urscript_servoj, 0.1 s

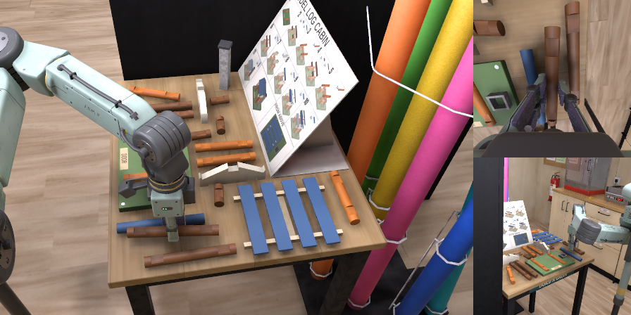R joints -97 102 80 138 -105 -88 -40, 508 138 46, 0 0 -100, -3 -100 0, 20. Torso joints 618. Base. Camera 569 -360 773, 8 68 -73, 100 -8 3
servoj([-1.6962, 1.7760, 1.3944, 2.4117, -1.8370, -1.5325, -0.7026])
rq_move(213)
set_torso([0.618])
set_base([0.000, 0.000, 0.0000])

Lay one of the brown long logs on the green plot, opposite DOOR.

servoj([-1.7565, 1.7549, 1.3088, 2.3394, -1.8836, -1.6259, -0.3556])
rq_move(255)
set_base([0.000, 0.000, 0.0001])
